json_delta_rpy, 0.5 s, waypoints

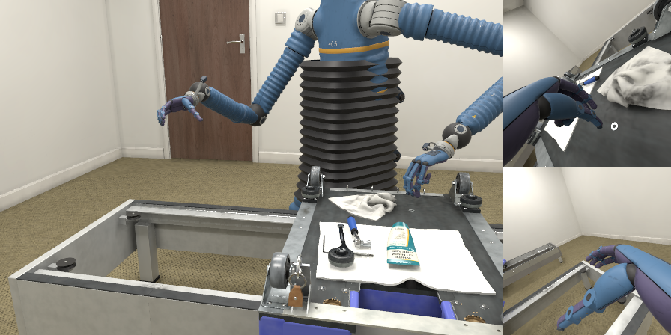R 841 0 278, 25 85 -47, 97 -24 9, 116, tips 15 -27 139, 23 111 142, 6 111 142, -11 111 137. L 316 644 66, 33 0 -94, -94 0 -33, 20, tips 15 -24 144, 24 -59 142, 6 -59 142, -9 -32 71. Camera 1417 1496 517, -49 -83 -27, -86 51 -2

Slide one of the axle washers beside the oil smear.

{"right": {"position": {"x": -0.1, "y": -0.4, "z": 0.0}, "rotation": {"roll": 0.1, "pitch": -0.1, "yaw": 0.0}}, "left": {"position": {"x": -1.2, "y": 4.3, "z": -10.9}, "rotation": {"roll": -0.1, "pitch": 0.1, "yaw": 0.1}, "thumb": {"thumb_x": 0.1, "thumb_y": 0.3, "thumb_z": 0.0}, "index": {"index_x": 0.1, "index_y": 0.4, "index_z": 0.1}, "middle": {"middle_x": 0.0, "middle_y": -0.2, "middle_z": 0.1}, "ring": {"ring_x": 0.0, "ring_y": 0.0, "ring_z": 0.1}}}
